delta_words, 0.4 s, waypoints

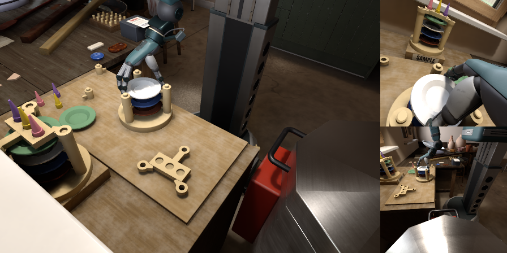R -120 454 630, 9 95 -29, -91 -4 -42, 96, tips 15 -16 122, 21 107 124, 4 104 126. Camera 1294, 4 70 72, 100 -5 0

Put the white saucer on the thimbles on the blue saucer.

R right 0 tipaway 0t500494497i500506496m500507497
